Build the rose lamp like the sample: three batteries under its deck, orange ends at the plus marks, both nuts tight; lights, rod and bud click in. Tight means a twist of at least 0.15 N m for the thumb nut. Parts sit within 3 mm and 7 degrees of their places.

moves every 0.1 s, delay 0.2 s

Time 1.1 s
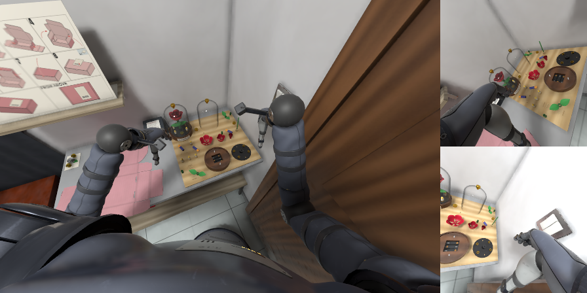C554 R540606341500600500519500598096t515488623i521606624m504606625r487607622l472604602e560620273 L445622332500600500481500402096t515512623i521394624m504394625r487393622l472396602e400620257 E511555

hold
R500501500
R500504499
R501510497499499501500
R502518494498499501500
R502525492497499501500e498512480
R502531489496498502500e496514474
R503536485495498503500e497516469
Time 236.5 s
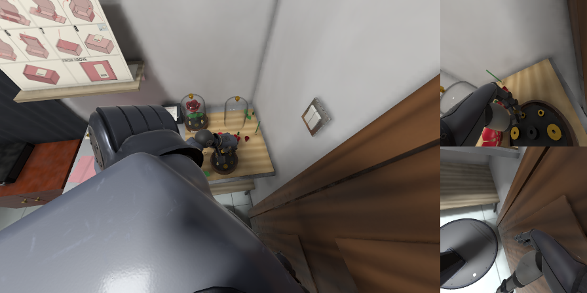C560 R547685218467590473560542568096t515488623i521606624m504606625r487607622l472604602e502612153 L515666337508600504413509452002t515463624i524446625m506446626r490458558l478458552e429622274 E551560

L502502501498500506500
L504503501495500511500
L505504502495500511500
L504504502496500508500
L501503501497500505500
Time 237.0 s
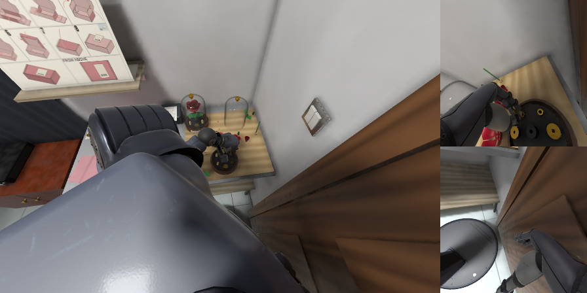C560 R547685218467590473560542568096t515488623i521606624m504606625r487607622l472604602e502612153 L515667338500600501412500452002t515463624i524446625m506446626r490458558l478458552e432624277 E551560

L500502500
L500502500
L501502500
L501501501501500499500t501493498i499505499m500503499
L501501500501500497500t501492497m500503498r500500499
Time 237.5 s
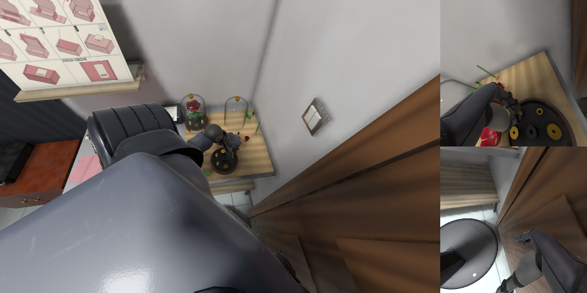C560 R547685218467590473560542568096t515488623i521606624m504606625r487607622l472604602e502612153 L516668338492600496413491452002t515463624i524446625m506447626r490458558l478458552e436626281 E551560

L498501499503500494500i499505498
L496502498505500492500r500499498l500500499
L496502497505500491500
L496502497504500491500i498505498
L497502498503500495500
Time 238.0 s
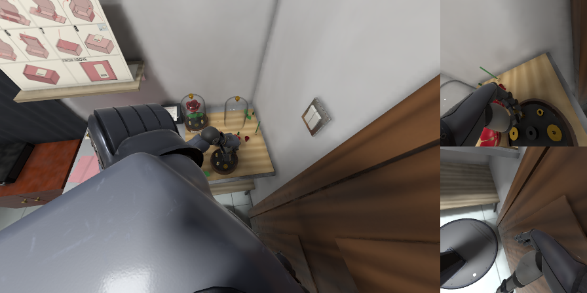C560 R547685218467590473560542568096t515488623i521606624m504606625r487607622l472604602e502612153 L516669338499600501412499452002t515463624i524446625m506447625r490458557l478458552e433625278 E551560

hold
hold
L499503500t502490497i499506498m500504498
L499505500t503484495i498509497m499507497
L499506500t503482493i498510496m499508496
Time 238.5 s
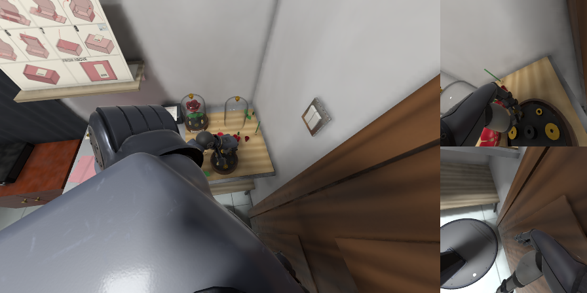C560 R547685218467590473560542568096t515488623i521606624m504606625r487607622l472604602e502612153 L515669337507600505412509452002t515463624i523446625m506446625r490457556l478458551e429623274 E551560

L499507499500500499500
L499509499i497511495m500508496
L499510499500500499500t502485494i497510496m500508496
L499511498500500499500t501490497i498507498m500506498
L498511498t501492498i499506498m500505498r500501501l501500501
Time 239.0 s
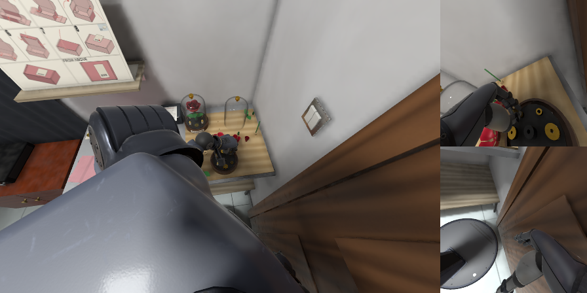C560 R547685218467590473560542568096t515488623i521606624m504606625r487607622l472604602e502612153 L515670338508599506413510452000t515461623i524446625m506447625r490457556l478458551e429622274 E551560

L499510499500500499500
L499510499t502489496i498506497r500501502l501501502
L499510499
hold
hold
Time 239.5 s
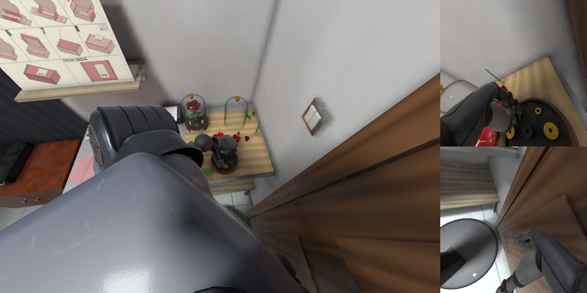C560 R547685218467590473560542568096t515488623i521606624m504606625r487607622l472604602e503612153 L515670338511599508413514452000t515462624i524446625m506448624r490458557l479459552e428622273 E551560

L500504500
L500500500t501491498i499505499m500504499
L500499500t500497499i500502499m500502499
Lt500501500i500499500m500499500
Lt500502499i500498499m500498499
Lt500504500i500497500m500496500
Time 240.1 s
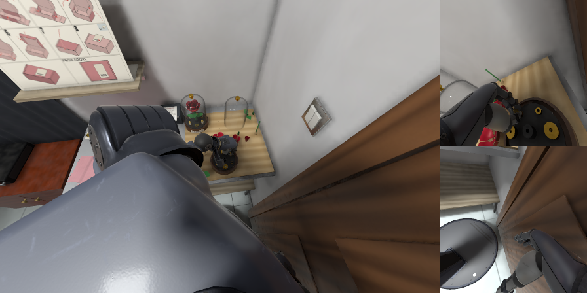C560 R547685218467590473560542568096t515488623i521606624m504606625r487607622l472604602e502612152 L515670337510599507413512452001t515462624i524446625m506448625r490458558l479459553e428622273 E551560

Lt500505500i500496500m500495500
Lt500505501i500493500m500490501r500500502l500501502
Li499494500r500500504l500501504
hold
Lr499500503l500500503
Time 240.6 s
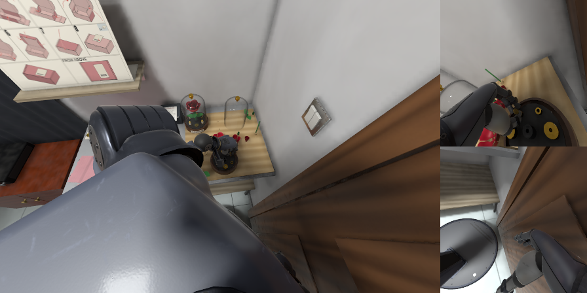C560 R547685218467590473560542568096t515488623i521606624m504606625r487607622l472604602e502612153 L515670337510599507413512452012t515468623i524440625m506441624r490458559l479460553e428622273 E551560

Lt500501500
Lr500500502l500500502
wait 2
L500492500r500501501l501500501
L498484502500499500500
L488481511500491500500r500501501
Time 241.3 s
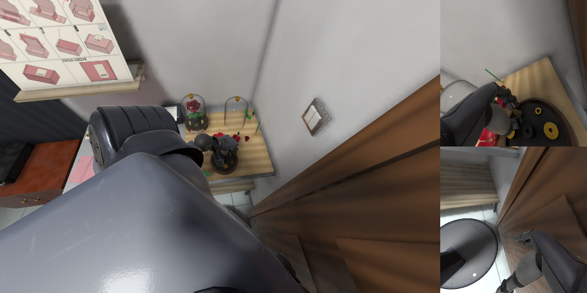C560 R547685218467590473560542568096t515488623i521606624m504606625r487607622l472604602e502612153 L515670337510599507413512452019t515470624i524436625m506436625r490458564l478461559e428622273 E551560

L475483520499482501500r500501501e497497493
L463490529499476501500e493495495
L455496536499473501500e494496496
L452501539499471501500e495497500
L453505538499471501500e501501500
